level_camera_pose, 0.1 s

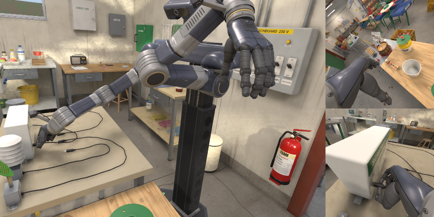R -532 514 772, -44 86 -25, -49 0 87, 2, tips 16 34 106, 18 58 108, 6 45 63, -10 43 56, -22 41 51. L 164 96 426, -2 100 -3, -15 3 99, 96, tips 15 12 123, 21 -106 124, 4 -106 125, -13 -107 122, -28 -104 102. Base. Camera 555, 2 36 93, 100 -7 0
R367629443456586475451500587002t500500500i500500500m500500500r500500500l500500500 L541524356498600497485503599096t500500500i500500500m500500500r500500500l500500500 B500500500

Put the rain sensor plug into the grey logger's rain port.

R367629443456586475451501587006t500497500i500503500
